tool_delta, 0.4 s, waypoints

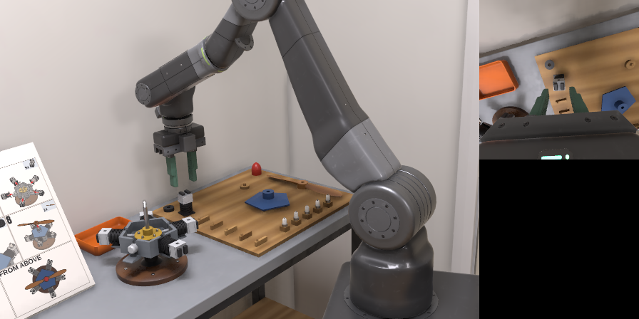R -161 506 1330, 0 100 0, 80 0 60, 40. Base. Camera 1424, -2 33 94, 100 6 0

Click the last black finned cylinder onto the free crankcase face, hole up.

R502500535500500501500 B500500500
